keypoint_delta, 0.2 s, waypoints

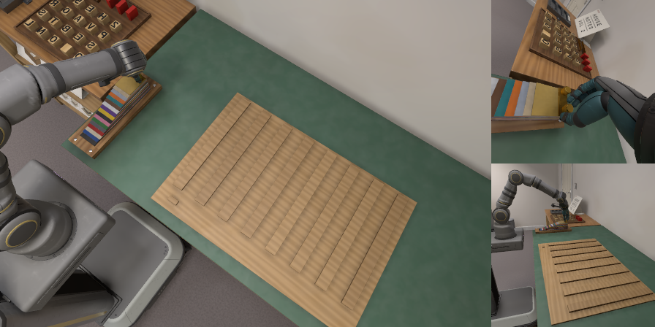R -281 753 541, 1 100 -1, -33 1 94, 22, tips 13 22 105, 18 57 106, 4 57 105. Base. Camera 1702, 4 94 34, 100 -4 0

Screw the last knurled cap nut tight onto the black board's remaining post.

R503499498528501530466499475t500500500i500500500m500499500 B500501500
